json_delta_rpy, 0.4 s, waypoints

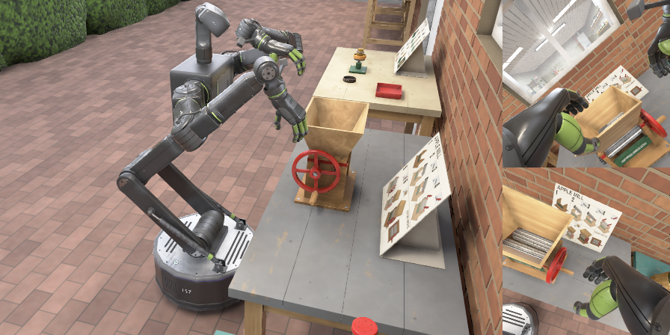R 441 -373 337, -20 28 -94, 97 -9 -24, 50, tips 15 14 124, 21 80 125, 4 80 125, -13 80 122, -28 82 109. L 388 -119 432, 44 -7 -90, -88 16 -44, 63, tips 15 -8 124, 21 -85 125, 4 -85 125, -13 -86 122, -27 -88 109. Base. Camera 669 -1642 925, -23 84 -49, 96 27 2

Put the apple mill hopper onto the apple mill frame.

{"done": true}
